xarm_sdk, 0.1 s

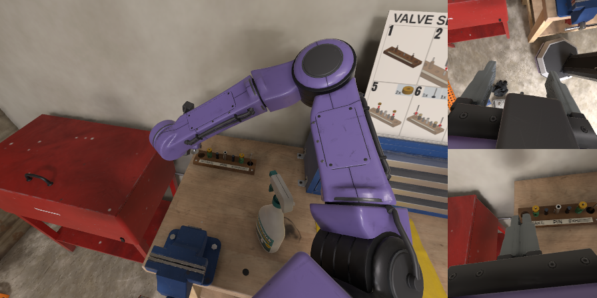R 583 -283 1091, 54 -54 -65, -71 -71 0, 4. L 428 301 1235, 15 -44 -88, -94 -33 0, 78. Base. Head -38 45. Camera 115 -50 1550, 56 -44 -71, -61 -79 0
right.set_servo_cartesian([582.7, -283.2, 1090.7, -179.9, -49.8, -45.2])
right.set_gripper_position(36)
left.set_servo_cartesian([427.8, 301.0, 1234.5, 179.8, -27.8, -70.6])
left.set_gripper_position(707)
base.move(0.0, 0.0, 0.0)
head.move(-37.9, 44.9)

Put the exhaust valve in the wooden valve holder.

right.set_servo_cartesian([594.1, -293.7, 1079.4, -179.9, -49.8, -45.2])
left.set_servo_cartesian([427.6, 300.9, 1234.6, 179.8, -27.8, -70.6])
